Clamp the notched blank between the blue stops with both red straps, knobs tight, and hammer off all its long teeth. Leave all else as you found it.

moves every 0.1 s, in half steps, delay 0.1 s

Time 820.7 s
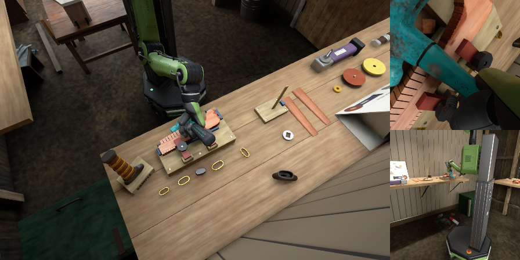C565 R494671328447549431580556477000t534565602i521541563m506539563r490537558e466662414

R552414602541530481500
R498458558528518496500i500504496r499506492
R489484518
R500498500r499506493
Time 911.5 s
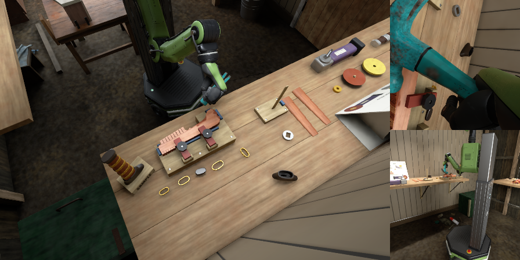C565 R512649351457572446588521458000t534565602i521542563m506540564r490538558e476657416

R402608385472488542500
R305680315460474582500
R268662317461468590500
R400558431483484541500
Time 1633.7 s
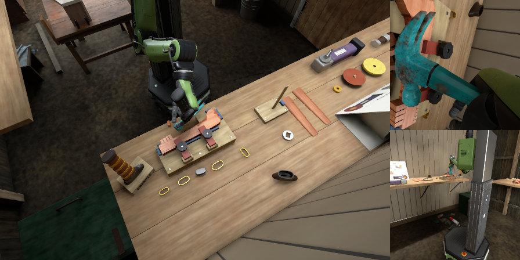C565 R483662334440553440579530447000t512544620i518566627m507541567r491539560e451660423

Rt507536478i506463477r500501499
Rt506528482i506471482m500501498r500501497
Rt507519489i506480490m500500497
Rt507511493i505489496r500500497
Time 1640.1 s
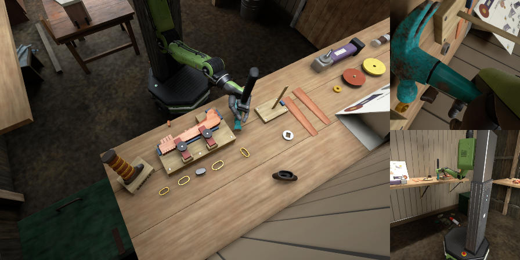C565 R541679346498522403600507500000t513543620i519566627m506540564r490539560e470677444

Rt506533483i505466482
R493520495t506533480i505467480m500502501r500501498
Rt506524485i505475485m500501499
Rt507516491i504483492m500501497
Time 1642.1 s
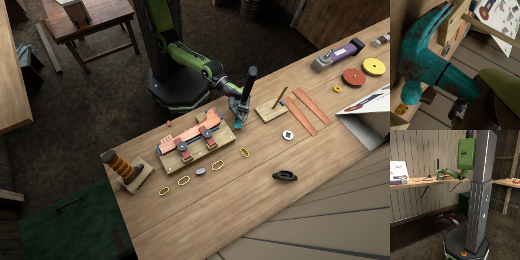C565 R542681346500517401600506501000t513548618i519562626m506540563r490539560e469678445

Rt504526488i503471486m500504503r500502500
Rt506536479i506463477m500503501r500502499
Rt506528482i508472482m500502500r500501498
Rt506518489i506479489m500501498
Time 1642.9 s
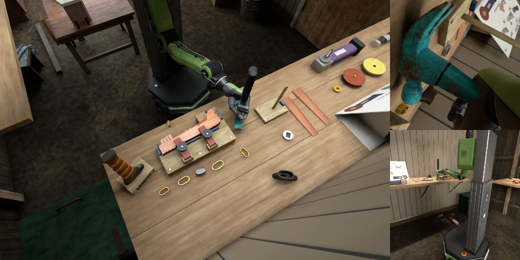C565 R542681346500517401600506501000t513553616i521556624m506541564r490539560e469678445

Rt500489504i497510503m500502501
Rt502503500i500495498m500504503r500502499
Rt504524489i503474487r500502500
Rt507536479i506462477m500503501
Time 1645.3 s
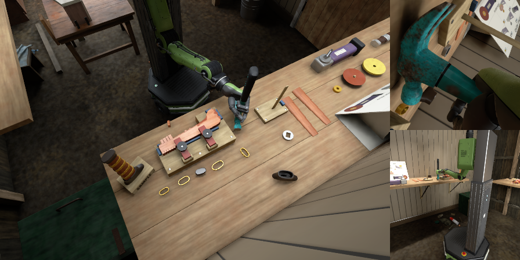C565 R542681346500517401600506501000t512547620i519562626m506541564r490539560e469678445

Rt503517493i502482493m500504502r500502500
Rt506532483i505466482m500503501
Rt506533479i505467479m500502500r500501498
Rt507523485i505475485m500501498
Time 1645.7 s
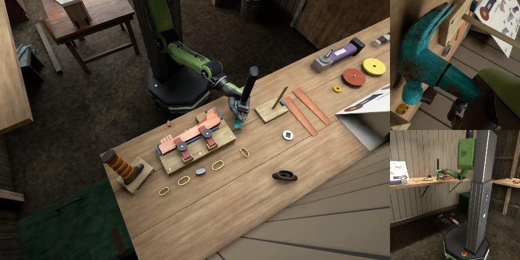C565 R542681346500517401600506501000t509554617i517554622m506542566r490540561e469678445

Rt508515491i505487494m500501498
Rt506506496i503503503r500501497
R496526497497498504500t503498500i500510506m500501498
R498536500t500489504i495517507m500501498r500501497
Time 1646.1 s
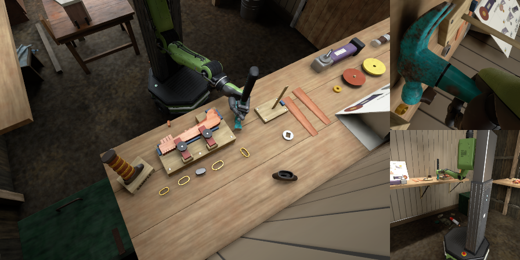C565 R542681346501517401600505502000t513556616i524547620m506541565r490539560e469678445

R498538502497498505500t500487505i496517506
Rt501489505m501502500r500501498
Rt501500501i499500500m500504502r500502500
Rt503520492i502478491m500504503
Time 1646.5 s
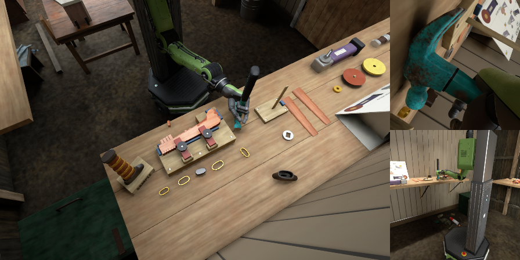C565 R542684347502515401600506503000t512545620i519564626m506541564r490539559e469679446

Rt506534481i505464480m500503501
Rt506529481i504470481m500502499r500501497
Rt505517490i502483491m500501497r500501497
Rt506509495i503497500
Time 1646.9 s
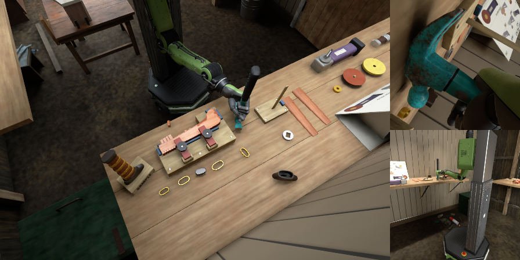C565 R542684347502515401600506503000t509556616i518546618m506542565r490540560e469679446

Rt505502499i503505504
Rt504495502i502511506
Rt501488504i498516506r500501497
R495520495m500502499
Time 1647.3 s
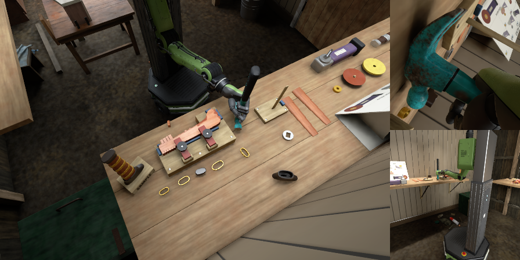C565 R542684347502515401600506503000t511554617i521552623m506541565r490540560e469679446

R495528497t501494503i498505501m500503501r500501499
R495534497t503511497i501487495m500503503r500502500
R495536497t505528487i504471486
Rt507536477i506464477m500503500r500501499
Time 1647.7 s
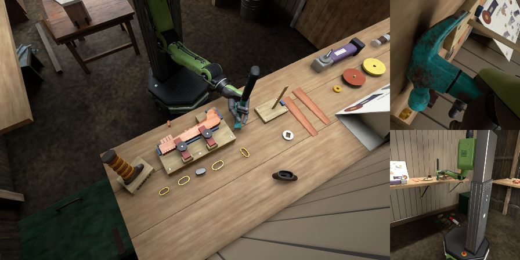C565 R543685347502515401600506503000t513550620i519557624m506541566r490540560e469679446

R493526495499500504500t506526484i507474485m501501498r500501497
Rt507517490i504482491m501501497
Rt507507496i503499501
Rt505499500i502509505
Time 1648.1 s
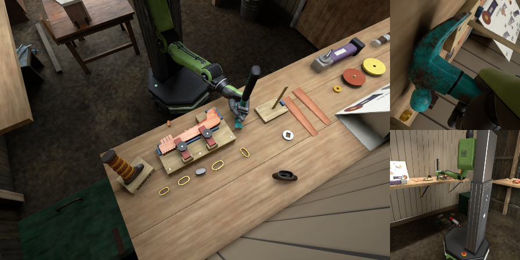C565 R543686347502515401600506503000t508555617i518546619m506541565r490540560e469679447

Rt504492503i501515507
Rt502490503i499515506m500502499r500501497
Ri499512504m500503500r500501498
Rt501500500i499500499m500504502r500502500
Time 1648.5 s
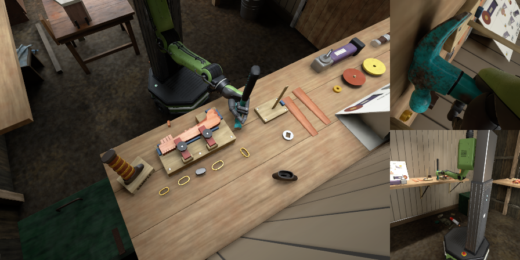C565 R543686347502516401600506503000t512546620i519563627m506541564r490540559e469679447

Rt503519492i502480491
Rt506533482i505466480
Rt506531481i504468480m500502500r500501498
Rt506521487i503479488m500501498
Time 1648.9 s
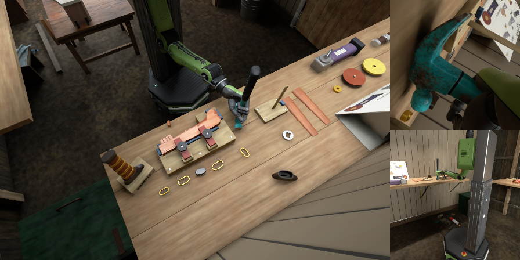C565 R543686347502516401600506503000t510556616i519549619m506542566r490541561e469679447

Rt507513493i504493498
Rt505506497i503501503m501501498r500501497
Rt503499500i500508505
Rt500490503i496515506
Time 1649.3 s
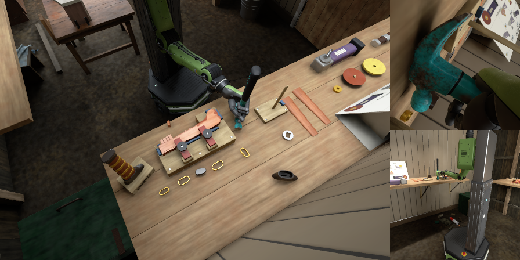C565 R543686347502515401600506503000t512555617i523548621m506541566r490540560e469679447

Rt500489504i497515505r500501497
Rm500503500r500501498
Rt501500501i499500500m500503502r500502499
Rt503519492i502479491m500504502r500502500
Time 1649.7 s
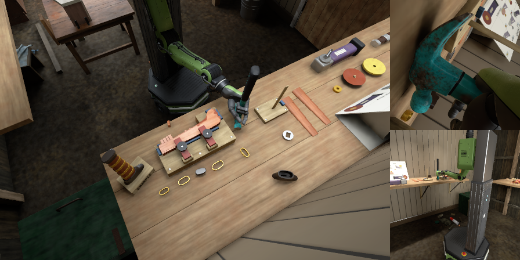C565 R543686347502516401600506503000t512545620i519564627m506541565r490540559e469679447

Rt506533481i505465480m500503501
Rt506530481i503469480m500502499r500501498
Rt505517490i502485492m500501497
Rt506510495i503497500
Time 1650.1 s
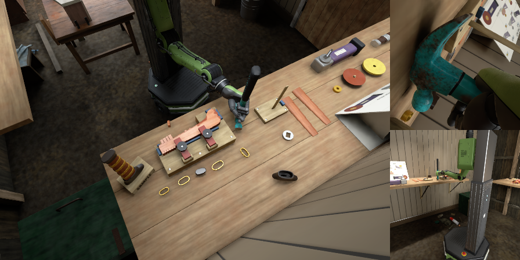C565 R543686347502515401600506503000t509556616i518546618m506541566r490540560e469679447

Rt505503498i503504504
Rt504496502i502510506r501501497
Rt501489504i498515506
Rm500502499
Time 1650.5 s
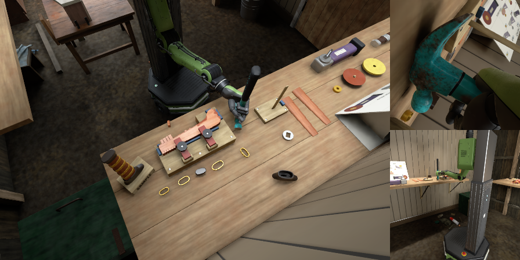C565 R543686347502515401600506503000t511553618i521553624m506541565r490540559e469679447

Rm500503501r500501499
Rt502510496i501489495m500504502r500502500
Rt505527486i504471485
Rt507535478i506464477m500503500r500501499
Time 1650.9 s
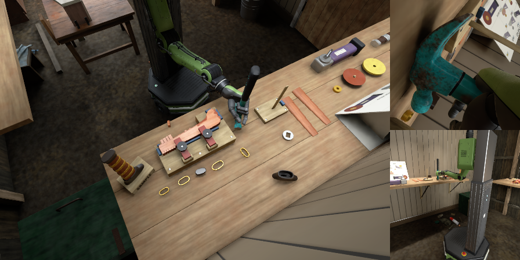C565 R543686347502516401600506503000t512550619i519557624m506541566r490540560e469679447

Rt506525485i507474486m501501498r500501497
Rt507516491i505485493m501501497
Rt506507496i503502502m501501498
Rt503499500i500510506m500501498r500501497
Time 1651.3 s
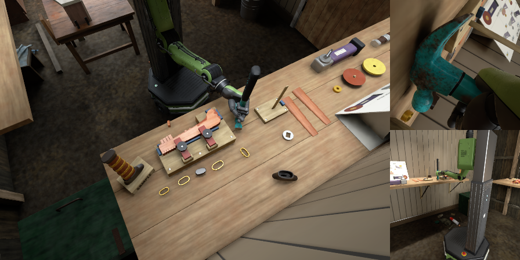C565 R543686347502515401600506503000t510555617i520545618m506541566r490540560e469679447

Rt500490504i495518508m500501498
Rt500489504i496516506m500502499
Rm500503500r500501499
Rt501500501i499499499m500504502r500502500
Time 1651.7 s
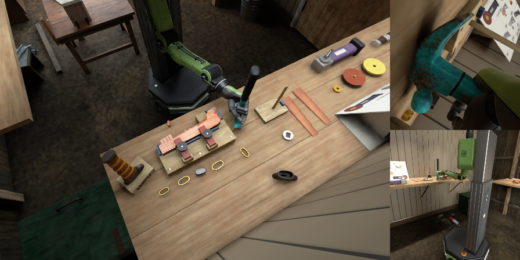C565 R542686347502515401600506503000t512546620i519563627m506540565r490540559e469679447

Rt503519492i502479491
Rt506533482i506466481m500503501
Rt506532479i505468479m500502500r500501498
R495514495t506521486i504475484r500501499
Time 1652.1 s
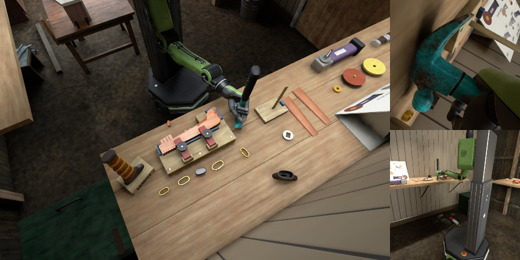C565 R543686347502515401600506503000t509554617i518553622m506541566r490540560e469679447

R498506498t505491502i502506503m500501502r500500501
R498502498t503477505i500518509m500502505r500501504
R498502498t501461505i500533509m500502505r500500504
Rt499457504i500544506m500502505r500501504
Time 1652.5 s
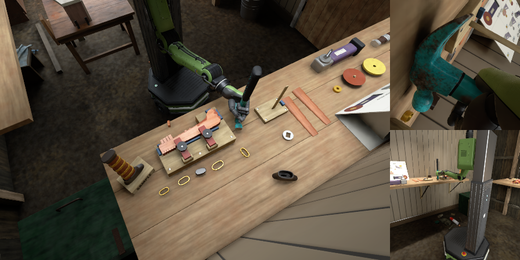C565 R543686347502515401600507503000t510543619i519557624m506541569r490540563e469679447

R498502500t502463502i498542498m500501504r500500503
Rt503476501i498522498m500502504
Rt504487501i498505499m500502504
Rt502496500i499496501m500501501
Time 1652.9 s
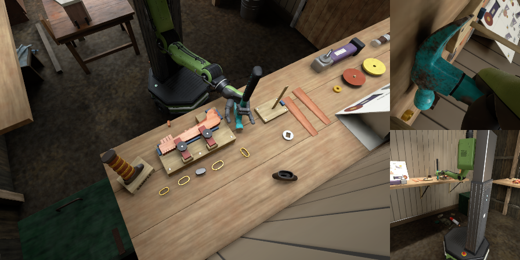C565 R543686347502515401600508503057t511501623i517601625m506543574r490540567e469679447

Rm500500499
Rt501500500
hold
Rt501500501r500500499
Rt501501501i499499499m500500499
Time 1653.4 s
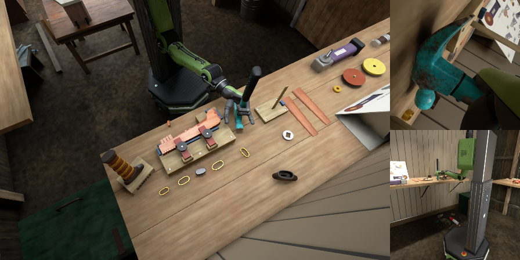C565 R542686347502515401600508503059t514496624i516597626m506544575r490540567e469679447

hold
Rt501506500i499498499
Ri499496499
Rt500505500i500495500
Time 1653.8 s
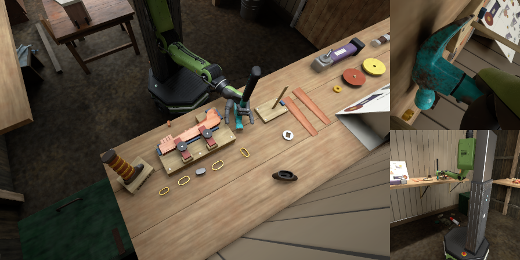C565 R543686347502515401600508503054t515500624i515595625m506544574r490540567e469679447

Rt500506500i500495500
Rt500506500i500494500
Rt500505500i500495500
Rt500505500i500495500
Rt500505500i500494500
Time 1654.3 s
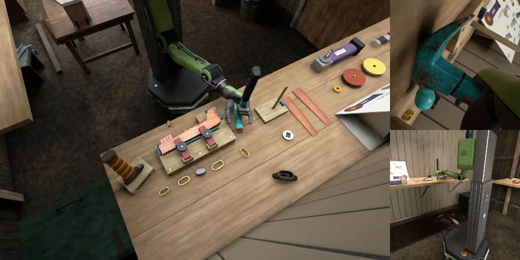C565 R543686347502515401600508503042t515508624i515586625m506544574r490540566e469679447

Rt500504500i500495500
Rt500504500i500495500
Rt500503500i500495500
Rt500503500i500495500
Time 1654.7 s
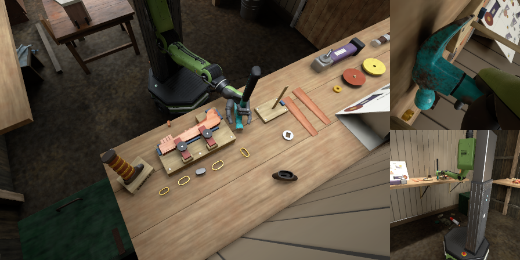C565 R543686347502515401600508503033t515513624i515580625m506544574r490540566e469679447

Rt500504500i500495500
Rt500504500i500495500
Rt500504500i500495500
Rt500504500i500495500
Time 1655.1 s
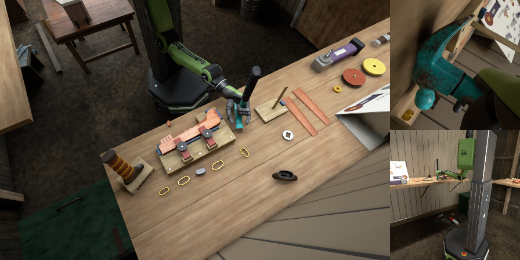C565 R543686347502515401600508503026t515518624i515574625m506544574r490540566e469679447

Rt500504500i500495500
Rt500504500i500495500
Rt500504500i500495500
Rt500504500i500495500
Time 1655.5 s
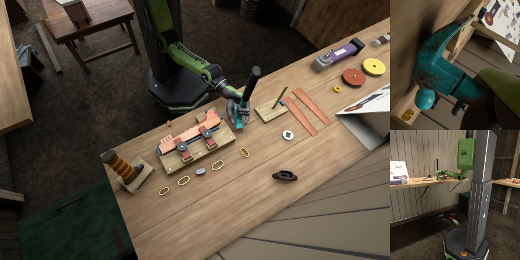C565 R543686347502515401600508503018t515522624i515568625m506544574r490540566e469679447

Rt500504500i500495500
Rt500504500i499500500
Rt500504500
Rt500504500
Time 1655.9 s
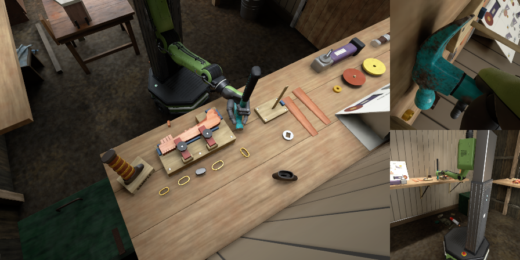C565 R543686347502515401600508503012t515526624i515564626m506544574r490540566e469679447

Rt500505500i500501500
hold
Rt499504500
Rt500504500
